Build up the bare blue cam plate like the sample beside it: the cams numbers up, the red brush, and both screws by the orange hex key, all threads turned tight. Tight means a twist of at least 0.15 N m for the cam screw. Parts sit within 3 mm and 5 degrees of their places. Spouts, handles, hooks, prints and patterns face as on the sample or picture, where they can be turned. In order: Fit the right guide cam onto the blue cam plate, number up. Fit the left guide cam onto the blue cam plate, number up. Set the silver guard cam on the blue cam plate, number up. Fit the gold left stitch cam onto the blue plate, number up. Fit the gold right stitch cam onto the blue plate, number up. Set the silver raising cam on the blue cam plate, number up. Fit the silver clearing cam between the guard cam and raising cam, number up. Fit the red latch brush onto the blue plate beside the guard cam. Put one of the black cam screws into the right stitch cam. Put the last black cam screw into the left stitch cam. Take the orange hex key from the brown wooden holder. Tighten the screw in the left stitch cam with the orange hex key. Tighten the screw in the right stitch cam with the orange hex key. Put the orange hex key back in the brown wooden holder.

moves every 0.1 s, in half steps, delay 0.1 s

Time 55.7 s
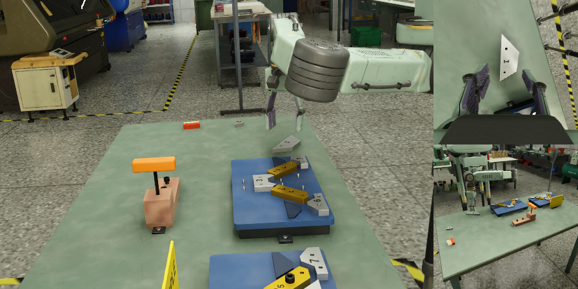C520 R542598540500600500585500447066e542545449

R512506501
hold
hold
hold
hold
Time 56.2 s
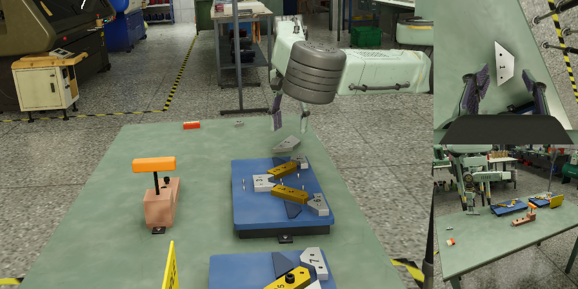C520 R544599541500600500583500444066e541546450

R498514501
R498528501
R498536499
R500536500498500499465
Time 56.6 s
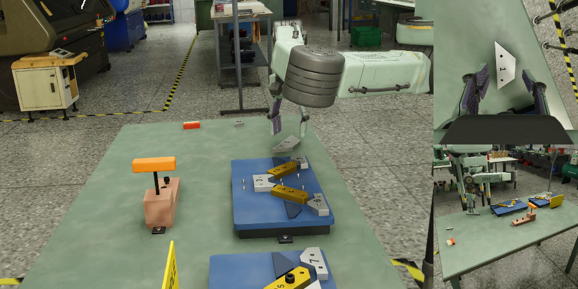C520 R544603541500600500583500444066e541548450

R500526500
R500514500
hold
hold
